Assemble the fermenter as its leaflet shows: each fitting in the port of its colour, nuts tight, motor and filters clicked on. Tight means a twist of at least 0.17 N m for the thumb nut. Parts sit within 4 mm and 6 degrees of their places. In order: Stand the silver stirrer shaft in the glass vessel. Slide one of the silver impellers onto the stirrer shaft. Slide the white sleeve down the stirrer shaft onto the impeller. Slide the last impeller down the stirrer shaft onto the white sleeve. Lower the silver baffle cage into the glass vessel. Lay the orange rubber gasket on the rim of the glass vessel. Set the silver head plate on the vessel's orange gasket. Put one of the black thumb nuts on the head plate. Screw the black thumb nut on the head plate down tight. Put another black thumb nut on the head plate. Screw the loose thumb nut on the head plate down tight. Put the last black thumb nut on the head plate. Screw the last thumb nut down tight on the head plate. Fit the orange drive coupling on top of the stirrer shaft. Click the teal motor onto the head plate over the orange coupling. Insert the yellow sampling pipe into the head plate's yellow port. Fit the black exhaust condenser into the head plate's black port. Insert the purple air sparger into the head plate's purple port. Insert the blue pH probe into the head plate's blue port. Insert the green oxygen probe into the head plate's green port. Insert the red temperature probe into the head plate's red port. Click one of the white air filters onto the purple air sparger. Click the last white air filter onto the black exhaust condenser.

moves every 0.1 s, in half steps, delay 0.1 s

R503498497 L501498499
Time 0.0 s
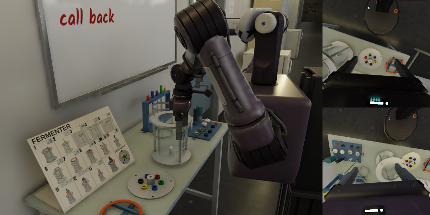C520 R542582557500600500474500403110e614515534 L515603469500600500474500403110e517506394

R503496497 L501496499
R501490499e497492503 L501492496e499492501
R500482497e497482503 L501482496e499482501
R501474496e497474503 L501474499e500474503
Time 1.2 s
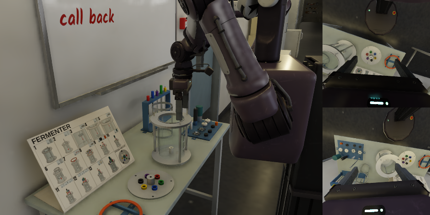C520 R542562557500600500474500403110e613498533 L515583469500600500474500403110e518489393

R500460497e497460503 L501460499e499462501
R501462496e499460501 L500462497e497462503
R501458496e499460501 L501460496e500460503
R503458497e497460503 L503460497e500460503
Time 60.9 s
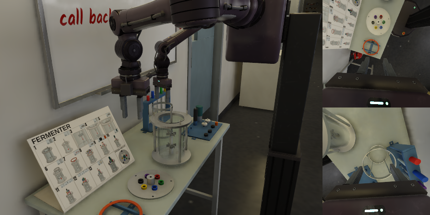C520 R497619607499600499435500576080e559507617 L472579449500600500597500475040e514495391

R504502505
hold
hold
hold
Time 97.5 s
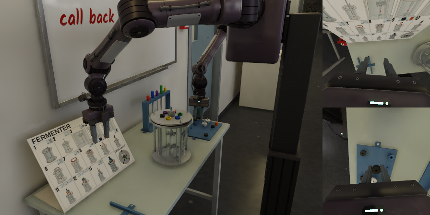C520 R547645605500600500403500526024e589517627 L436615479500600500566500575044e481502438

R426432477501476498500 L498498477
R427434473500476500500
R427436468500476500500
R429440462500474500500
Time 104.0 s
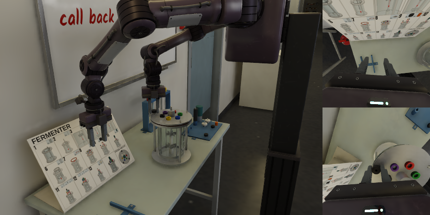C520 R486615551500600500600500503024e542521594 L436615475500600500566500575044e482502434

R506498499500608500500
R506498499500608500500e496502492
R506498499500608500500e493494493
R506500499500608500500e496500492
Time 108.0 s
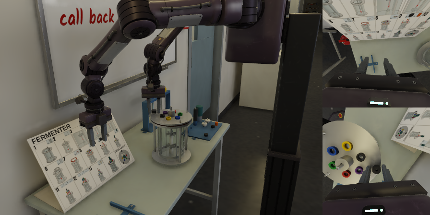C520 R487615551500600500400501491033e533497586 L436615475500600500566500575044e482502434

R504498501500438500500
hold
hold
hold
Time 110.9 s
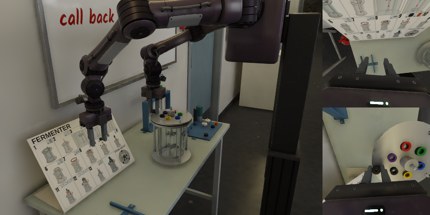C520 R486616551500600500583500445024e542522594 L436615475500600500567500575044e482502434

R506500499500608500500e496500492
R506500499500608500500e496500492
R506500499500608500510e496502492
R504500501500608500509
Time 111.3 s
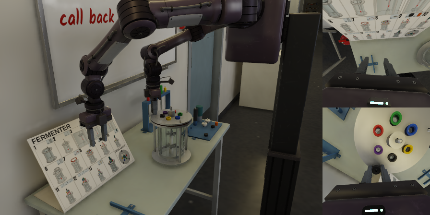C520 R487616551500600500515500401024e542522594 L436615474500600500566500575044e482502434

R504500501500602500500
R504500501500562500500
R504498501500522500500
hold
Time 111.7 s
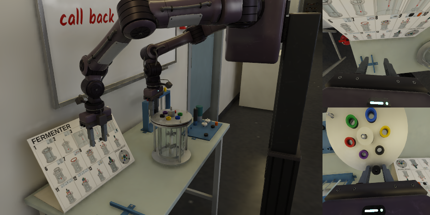C520 R487616551500600500450500414034e543525594 L436615474500600500566500575044e482502434

R502498501500492500500
R502498501500452500500e489484495
R502498501500412500500
R503498499500396500500
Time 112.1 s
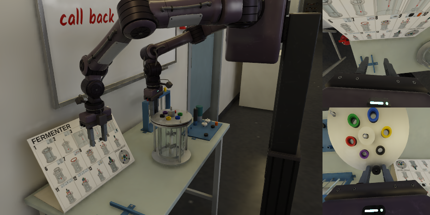C520 R487616551501600500462500408033e542524593 L436615474500600500566500575044e482502434

R504498501500392500500e486472496
R504498501499392502500
R503498502498392499500
R503498502498392499500e485470490
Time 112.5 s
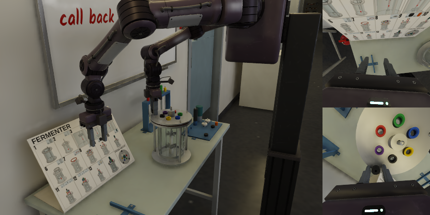C520 R487616551500600500542500409033e540518594 L436615474500600500567500575044e482502434

R502498501499392502500
R503498499500392500500
R504498501500392500500
R503498502500392500500e487470487
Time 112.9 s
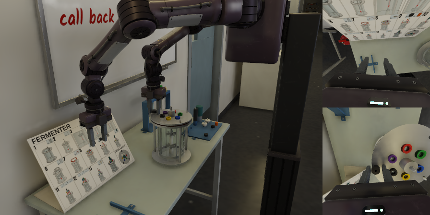C520 R487616551501600500595499470033e537512592 L436615474500600500566500575044e482502434

R503498502499392502500
R503498499499392502500e485464480
R503498499500392500500
R504498501500394500500
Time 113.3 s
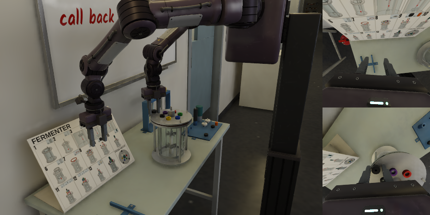C520 R487616551500600500586500550033e535504590 L436615474500600500566500575044e482502434

R504498501498394499500e493484486
R503498502500392500500e494488487
R503498502500392500500e495496489
R502498501498392499500e496504495
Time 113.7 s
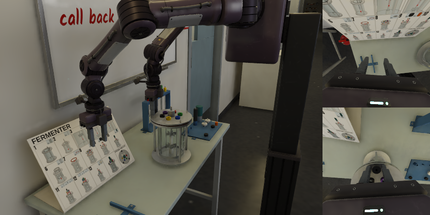C520 R487616551501600501521499598033e533499587 L436615474500600500567500575044e482502434

R503498502497392501500e500508500 Le496502509
R504498501499392502500e500504500
R502498501499392502500e497500493
R504502501500392500500e495500489
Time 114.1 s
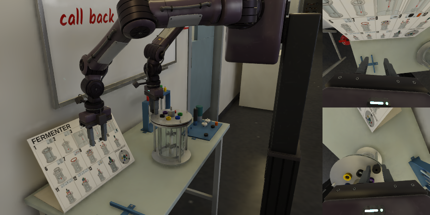C520 R487615551500600500442500582033e533498587 L436615475500600500566500575044e482501434

R503498502500392500500e498500492
R503498499500392500500e499508497
R503498499500392500467
R504500501500392500500
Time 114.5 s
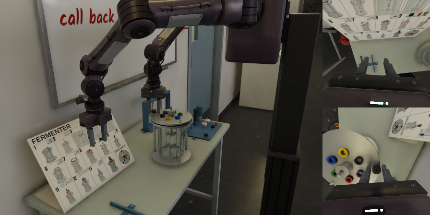C520 R487616551500600500401500512033e533498586 L436615474500600500567500575044e482502434

R502496501498400499500
R503498502500438500500
R504498501500480500500
hold
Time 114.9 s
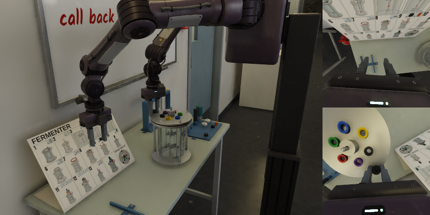C520 R487616551500600500415500447024e531493582 L436615474500600500566500575044e482502434

hold
R504498501500500500500
hold
hold
R504498501500546500500
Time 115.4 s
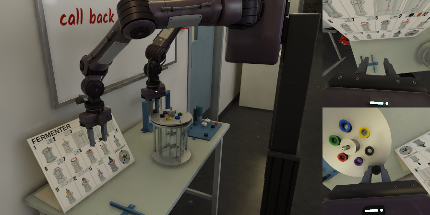C520 R487616551500600500416500446024e531493582 L436615474500600500566500575044e482502434

R504498501500592500500
R504498501500608500500
R506498502500608500500
R506498502500608500500
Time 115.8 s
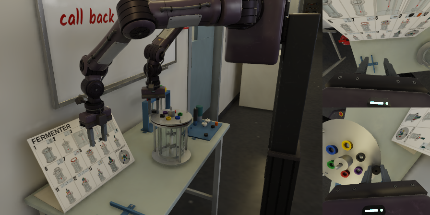C520 R486616551500600500400500508024e533498586 L436615475500600500567500575044e482502434

R506498502500608500500
R506498502500608500500
R506498502500608500500
R507498500500610500500
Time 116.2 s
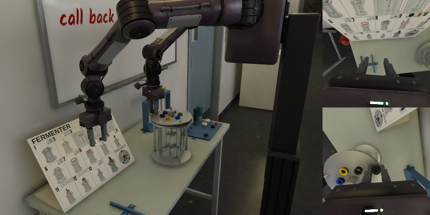C520 R486616551500600500439500579024e535505591 L436615474500600500566500575044e482502433

R507498500502608501500
R507498500500608500500
R507498500500608500500
R507498500501608498500
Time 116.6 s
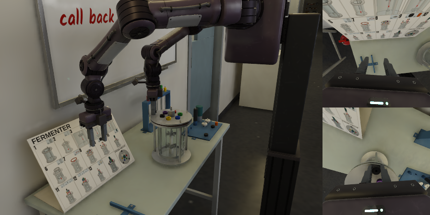C520 R486616551500600500518500598024e538513593 L436615475500600500566500575044e482502433

R508498498501608498500
R508498498500608500500
R508498498500608500500
R508498498500608500500e502520489
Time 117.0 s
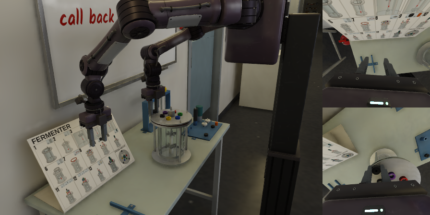C520 R486616552500600500585500553024e541520594 L436615475500600500566500575044e482502433

R507498497500608500500e496506488
R507498497500608500500e494498491
R507498497500608500500e496502492
R506498499500606500500e494502491
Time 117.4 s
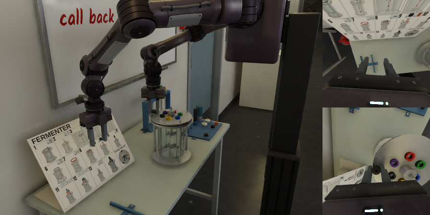C520 R486616552500600500596500472024e542522594 L436615475500600500566500575044e482501434

R506498499500606500500e494502491
R504498498500608500500e496500492
R504500498500608500500e496504492
R504500498500608500500e496502492
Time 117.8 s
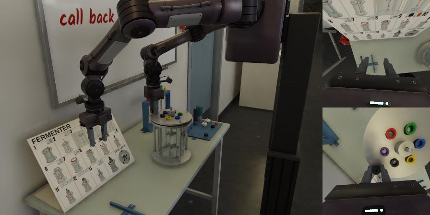C520 R487616551500600500545500411024e542522594 L436615475500600500566500575044e482501434

R503500499500610500510e497502493
R504500501500608500509
R504500501500600500500
R504500501500562500500
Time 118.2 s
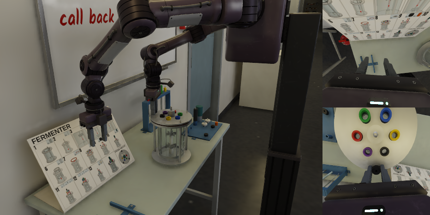C520 R487616551500600500465500406024e543524594 L436615474500600500566500575044e482501434

R504498501500522500500
R503498502
R503498502500492500500
R503498502500452500500e489486495
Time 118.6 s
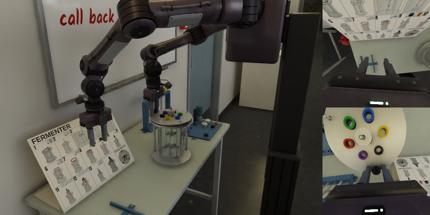C520 R487616551500600500449500414033e543526593 L436615474500600500566500575044e482501434

R502498501500412500500
R503498499500394500500
R503498499500392500500e484470494
R503498502500392500500
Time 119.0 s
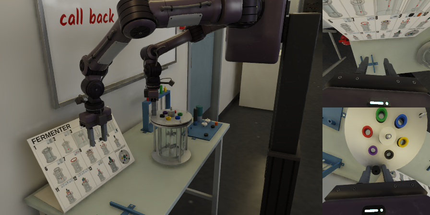C520 R487616551501600500512500401033e542522593 L436615474500600500567500575044e482501434

R503498502500392500500
R504498501500392500500
R504498501500392500500e485468490
R502498501498392499500
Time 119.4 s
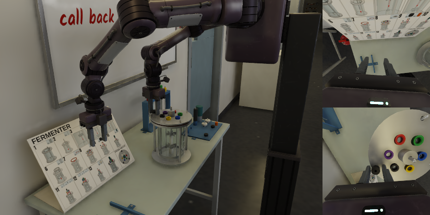C520 R487616551501600501581500442033e539516593 L436615474500600500566500575044e482501434

R502496501497392501500
R503498502499392502500
R503498502500392500500e485468483
R503498499500392500500
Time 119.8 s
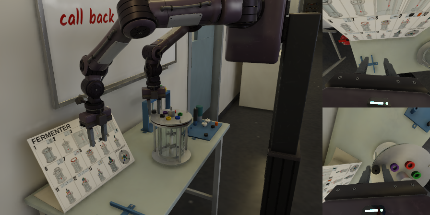C520 R487616551501600500598499521033e537509592 L436615474500600500566500575044e482501434

R503498499499392502500
R504498501500394500500
R504498501500392500500e485464473
R502498501498392499500e490478479
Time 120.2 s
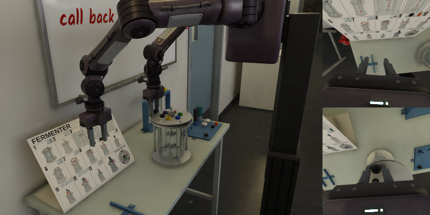C520 R487616551501600500550499586033e534502589 L436615474500600500566500575044e482501434

R502498501498392499500e496502495
R503498502499392502500e500506500 Le496502509
R503496502499392502500e498498496
R503498502500394500500e496504492
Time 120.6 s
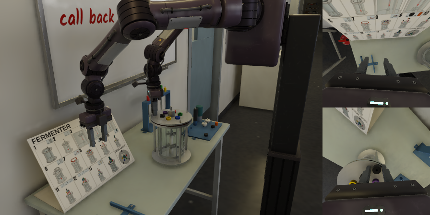C520 R486616551500600500470500595033e533499587 L436615474500600500566500575044e482502433

R507504500500392500500e496510495
R503498499498392499500e499504494
R502496501500392500500e498502496 Le498510506
R503500499499392502500e497506498
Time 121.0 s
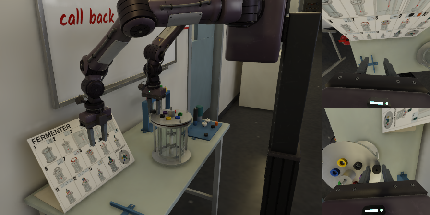C520 R487616551501600500409501542033e533499586 L436615474500600500567500575044e482501434

R504500501498392499467e497500493 Le497508508
R503496502500392500500
R503498502500400500500
R504498501500438500500
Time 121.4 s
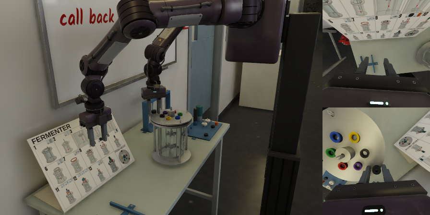C520 R487616551500600500408500462032e532497585 L436615475500600500566500575044e482502434

R503498502500478500500
hold
R504498501
hold
hold
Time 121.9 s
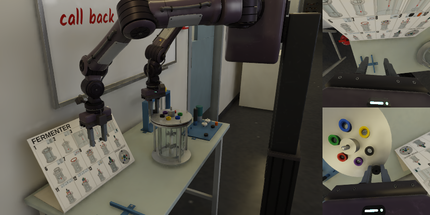C520 R487616551500600500416500445024e532494583 L436615474500600500566500575044e482502434

R504498501500548500500
R504498501500594500500
R504498501500608500500
R506498502500608500500
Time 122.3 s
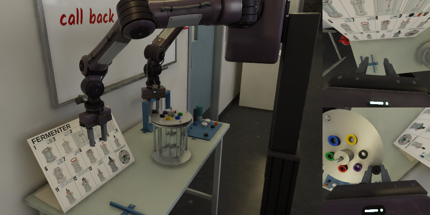C520 R486616551500600500401500488024e533498586 L436615474500600500566500575044e482502434

R506498502500608500500
R506498502500608500500
R506498502500608500500
R506498502500608500500
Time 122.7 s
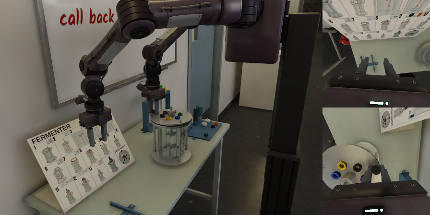C520 R486616551501600500424500565024e535505590 L436615474500600500566500575044e482502434

R507498500500608500500
R507498500502608501500
R507498500502606501500
R507498500500608500500
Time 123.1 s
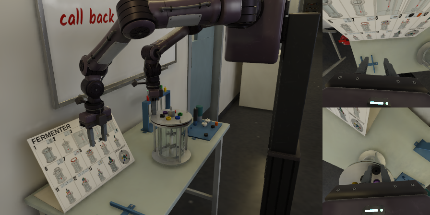C520 R486616551500600500497500600024e538513593 L436615475500600500566500575044e482501434

R507498500500608500500
R507498500500608500500
R508498498500608500500
R508498498500608500500
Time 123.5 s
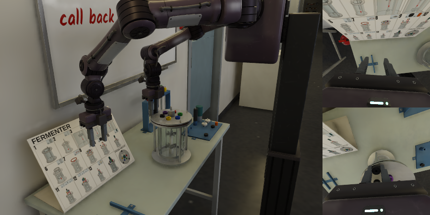C520 R486616551500600500572500569024e541520594 L436615474500600500566500575044e482501433

R507498497500608500500e498510492
R507498497500608500500e494500491
R507498497500606500500e492500490
R506498499500606500500e496502492
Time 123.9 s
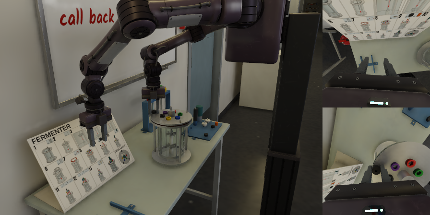C520 R486616552500600500600500493024e542523594 L436615475500600500567500575044e482502434

R506498499500608500500e496502492
R506500499500608500500e496504492
R506500499500608500500e496502492
R506500499500608500500e494496494
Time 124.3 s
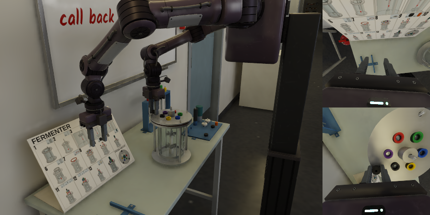C520 R487616551500600500562500422024e542523594 L436615474500600500567500575044e482502434

R506500499500608500500
R506500499500608500510e496502492
R504500501500608500500
R504500501500600500500e500512493
